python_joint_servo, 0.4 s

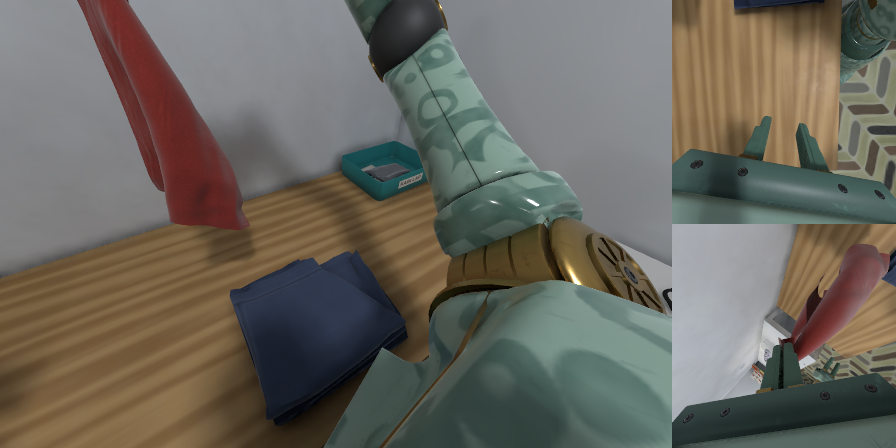R joints 133 37 -61 70 -118 117 74, 582 -203 1320, 52 49 -70, -74 -16 -66, 2. L joints 103 48 -64 102 -122 133 -114, 491 208 1033, -6 -25 -97, -82 56 -9, 35. Torso joints 222. Base. Head -52 42. Camera 170 -66 1261, 46 -58 -67, -79 -62 0
right.servo_j([2.318, 0.651, -1.072, 1.218, -2.057, 2.039, 1.297])
right.gripper.move(0.002)
left.servo_j([1.797, 0.838, -1.117, 1.785, -2.129, 2.314, -1.998])
left.gripper.move(0.035)
torso.move(0.222)
base.move(0.000, 0.000, 0.000)
head.move(-0.906, 0.734)

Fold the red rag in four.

right.servo_j([2.318, 0.651, -1.072, 1.218, -2.057, 2.039, 1.298])
right.gripper.move(0.003)
left.gripper.move(0.036)
